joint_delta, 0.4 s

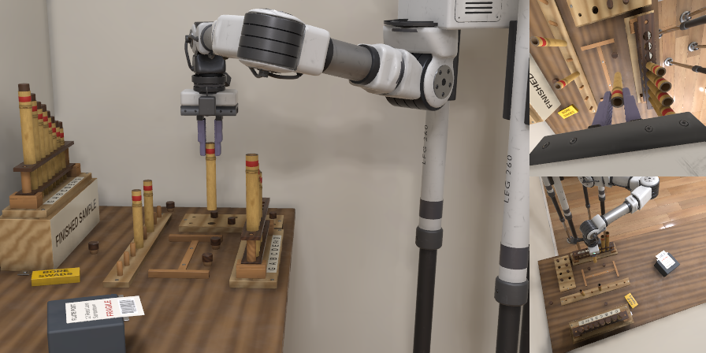R joints -29 104 87 121 77 85 18, 586 -224 981, 0 -1 -100, -94 33 -1, 19. Torso joints 655. Base. Camera 898 1299 1308, -26 -93 -24, -96 27 -1

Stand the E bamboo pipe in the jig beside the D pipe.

R508526457617461486372497 B500500500
